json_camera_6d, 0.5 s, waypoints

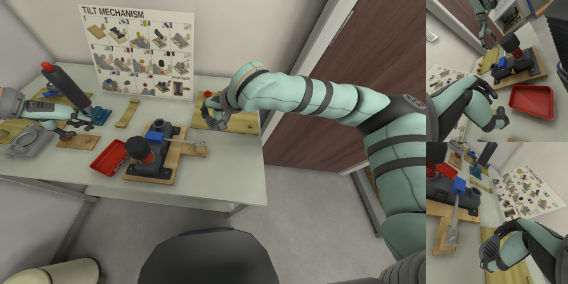R -1 -65 451, -3 53 85, -64 -67 39, 54, tips 13 8 105, 20 74 105, 5 75 105. L -362 -26 393, -3 53 85, -88 39 -28, 10, tips 14 -23 90, 15 -56 91, 5 -36 62. Base. Head -6 42. Camera 441, 3 -53 -85
{"right": {"position": [-0.001, -0.065, 0.451], "rotation": [-0.771, 0.527, -0.357, -0.636, -0.665, 0.391], "gripper": 0.054, "thumb": [0.013, 0.008, 0.105], "index": [0.020, 0.074, 0.105], "middle": [0.005, 0.075, 0.105]}, "left": {"position": [-0.362, -0.026, 0.393], "rotation": [0.480, 0.752, -0.451, -0.876, 0.392, -0.280], "gripper": 0.010, "thumb": [0.014, -0.023, 0.090], "index": [0.015, -0.056, 0.091], "middle": [0.005, -0.036, 0.062]}, "base": [0.000, 0.000, 0.000], "head": [-0.106, 0.733]}

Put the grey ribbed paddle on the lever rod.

{"right": {"position": [-0.008, -0.041, 0.430], "rotation": [-0.491, 0.731, -0.475, -0.871, -0.433, 0.233], "gripper": 0.039, "thumb": [0.014, 0.023, 0.104], "index": [0.019, 0.067, 0.105], "middle": [0.005, 0.067, 0.104]}, "left": {"position": [-0.362, -0.025, 0.393], "rotation": [0.480, 0.752, -0.451, -0.876, 0.392, -0.280], "gripper": 0.010, "thumb": [0.015, -0.022, 0.090], "index": [0.015, -0.056, 0.091], "middle": [0.005, -0.036, 0.062]}, "base": [0.000, 0.000, 0.000], "head": [-0.105, 0.733]}
